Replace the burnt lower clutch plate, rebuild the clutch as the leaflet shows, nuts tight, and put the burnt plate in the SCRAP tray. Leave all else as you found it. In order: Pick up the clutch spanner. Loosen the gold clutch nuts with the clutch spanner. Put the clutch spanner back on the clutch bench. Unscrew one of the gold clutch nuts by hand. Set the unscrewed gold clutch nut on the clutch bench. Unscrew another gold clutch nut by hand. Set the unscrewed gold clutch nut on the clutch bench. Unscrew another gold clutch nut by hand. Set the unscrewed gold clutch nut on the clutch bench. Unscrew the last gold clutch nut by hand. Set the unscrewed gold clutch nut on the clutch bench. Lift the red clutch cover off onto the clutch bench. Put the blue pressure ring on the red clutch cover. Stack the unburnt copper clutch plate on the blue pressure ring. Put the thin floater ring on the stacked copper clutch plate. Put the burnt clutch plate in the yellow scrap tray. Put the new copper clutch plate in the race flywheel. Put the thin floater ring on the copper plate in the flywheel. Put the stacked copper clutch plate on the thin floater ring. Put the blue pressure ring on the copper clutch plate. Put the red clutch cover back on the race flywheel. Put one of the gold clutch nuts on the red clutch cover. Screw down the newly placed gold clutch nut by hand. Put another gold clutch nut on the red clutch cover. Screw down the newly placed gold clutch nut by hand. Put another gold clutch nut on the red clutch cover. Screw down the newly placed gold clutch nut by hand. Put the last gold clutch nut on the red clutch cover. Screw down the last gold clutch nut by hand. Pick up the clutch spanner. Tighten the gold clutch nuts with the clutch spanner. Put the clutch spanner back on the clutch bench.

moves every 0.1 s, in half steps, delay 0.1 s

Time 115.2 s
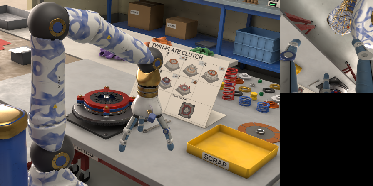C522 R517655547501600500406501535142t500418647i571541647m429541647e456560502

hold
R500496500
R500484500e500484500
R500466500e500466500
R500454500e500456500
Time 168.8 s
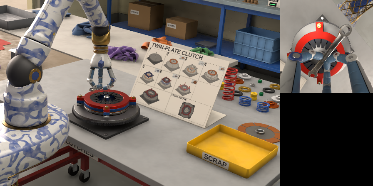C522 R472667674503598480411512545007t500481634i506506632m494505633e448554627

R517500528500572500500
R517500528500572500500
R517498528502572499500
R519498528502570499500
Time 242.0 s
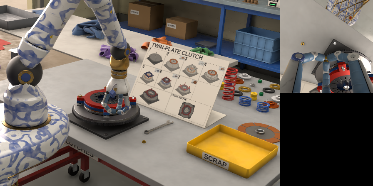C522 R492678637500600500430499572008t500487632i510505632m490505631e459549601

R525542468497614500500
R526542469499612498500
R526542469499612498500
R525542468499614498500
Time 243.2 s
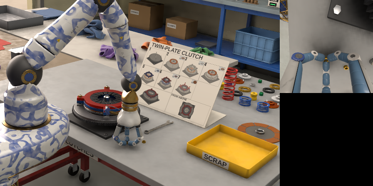C522 R503702623500600500581500558008t500487632i510505632m490505631e473564614

hold
hold
hold
R500504500
R500508500
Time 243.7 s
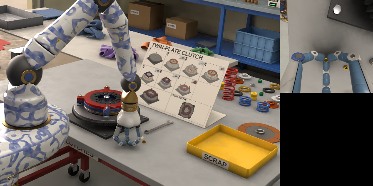C522 R503702623500600500581500558008t500487632i510505632m490505631e473564613

R500510500
R500510500
R500510500
R500510500
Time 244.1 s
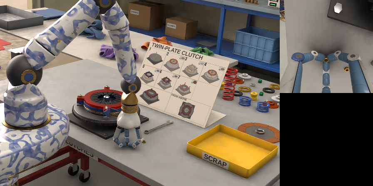C522 R503704623500600500581500558008t500487632i510505632m490505631e474565614

R500510500
R500500500
R500498500m507494496
hold
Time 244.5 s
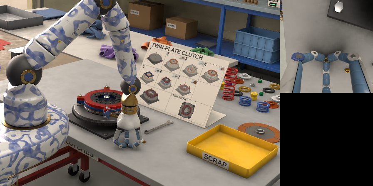C522 R503705623500600500581500558008t500487631i510505631m490505631e475566614

hold
hold
hold
Rt500504498i495497497m505497497
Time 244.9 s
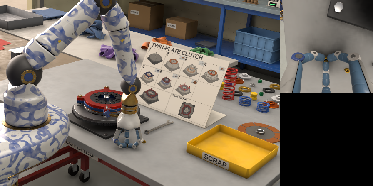C522 R503704623500600500581500558008t500487632i510505631m489505632e475566614

Rt500501500i499500500m501500500
Rt500499500i501500500m499500500
Rt500498500i501501500m498501500
Rt500498499i501501499
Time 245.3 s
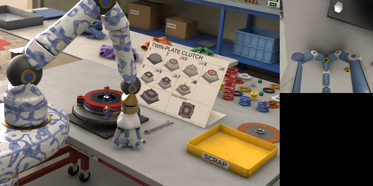C522 R503704623500600500581500558011t500486632i512506632m488506632e475566614

Rt500497500i502501499m498501500
Rt500494500i506503500m494504500
Rt500495501i505503501m493505501
Rt500495501m493505501
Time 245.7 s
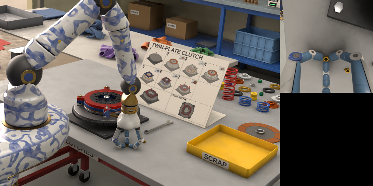C522 R503704623500600500581500558019t500481632i515508631m485508631e475566614

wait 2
Rt500498501m498502501
hold
Rt500500501m499501501
Rt500503499i497499499m503498499
R500494500t500506497i493496496m507496496
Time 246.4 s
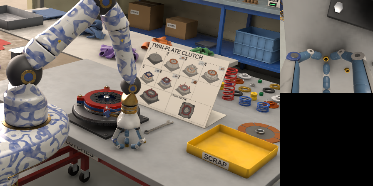C522 R503704623500600500581500558027t500478632i517510632m480512632e475566614

R498478501t500508496i490494494m510494494
R496458511500508500500t500499502i503502502m500500502
R490440528500524500500t500496503
R488440537498532501500
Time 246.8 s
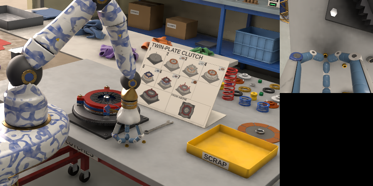C522 R502698625500600500584500555016t500483631i512507630m486508630e471562614

R491464524498520501500
hold
hold
R502502499
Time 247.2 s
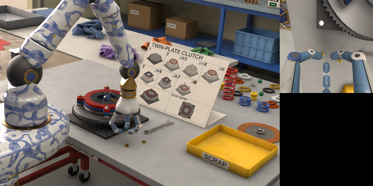C522 R501692629500600500590500544024t500480633i517510633m483510633e464558616

R501496502502502499500
R494468524502520499500
R484438549500540500500
R476426567498552501500
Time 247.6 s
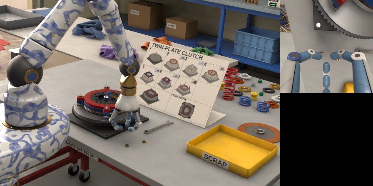C522 R500687632500600501594499535024t500480633i517510633m483510633e462556617

R476430572498558501500
R474442582498570501500
R470458590497580500500
R467476596499584498500
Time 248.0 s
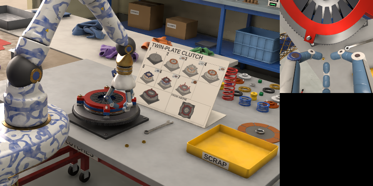C522 R495674648500600500599500489024t500480633i517510633m483510633e447551622

R467488599500586500500
R467494599500586500500
R468498600500586500500
R467498599500586500500
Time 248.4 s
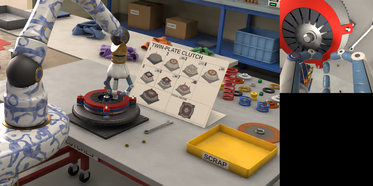C522 R488671669500600500575500433024t500480633i517510633m483510633e437555633

R467498599500586500500
R467498599500586500500
R468500600502584499500
R470500593502580499500
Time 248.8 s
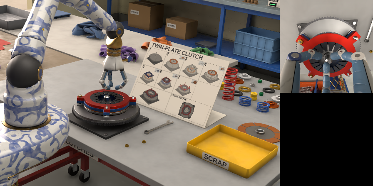C522 R481671690499600499521499402024t500480633i517510633m483510633e429563645

R474498582502570499500
R479498561500552500500
R486500539500534500500
R495500518502518499500
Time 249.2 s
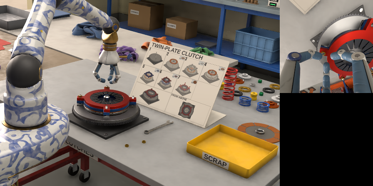C522 R476670706500600499477499403024t500480633i517510633m483510633e423573654

hold
hold
hold
hold
R499510498
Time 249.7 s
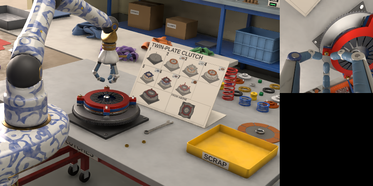C522 R475671707500600500472500404024t500480633i517510633m483510633e423574655

R497520497
R497526497
R499526498
R499522498
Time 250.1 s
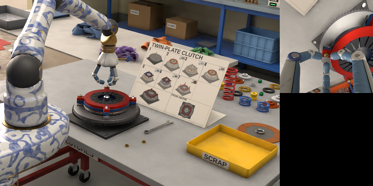C522 R475674707500600500472500404024t500480633i517510633m483510633e423576656

R500518500t500504500i497498500m503498500
R500510500t500506500i495497500m504497500
Rm505497500
Rt500505500i495497500m505497500
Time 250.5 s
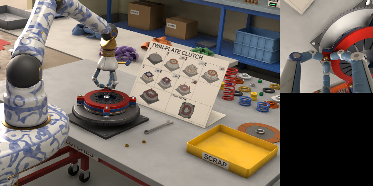C522 R475678707500600500472500404019t500483633i515509633m485509633e423577657

Rt500504500i495497500m505497500
Rt500499500i495497500m501500500
Rt500501499i499499499m502499499
Rt500503497i496498496m505497496
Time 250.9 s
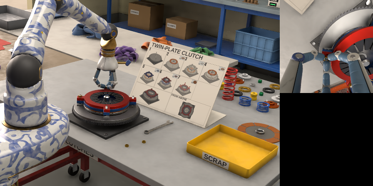C522 R475678707500600500472500404011t500486633i511506634m488507634e423577657

Rt500505497i495497495m507496495
hold
R500500500500492500500i496497497
R500500500501450502500m505497496
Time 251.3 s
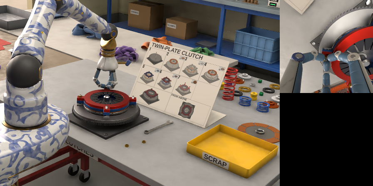C522 R475678707500600500473500404009t500487632i510506632m489506633e423577657

R500500500501406502500
R500500500500382500500i495498497
R500500500500376500500i494497496m505496496
R500500500501376502500t500505497i493497495m506496496
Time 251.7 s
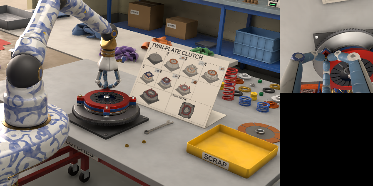C522 R475678707500600500539500408009t500487632i511506632m489506632e427575655

R500500500501378502500
R500500500501378502500
R499500498501376502500
R499500498501376502500m506495496e525492489
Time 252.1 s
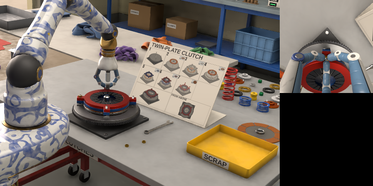C522 R475678707500600500596500473009t500487632i511506632m490506632e434572651

R499502498501378502500
R499502498501378502500
R499502498501376502500
R499502498500378500500
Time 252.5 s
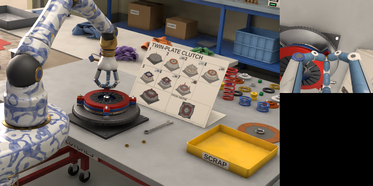C522 R475678707500600500581500558008t500488632i511506632m490507632e440570649

R499502498500378500500
R499502498501376502500
R499502498501376502500
R499502498501378502500
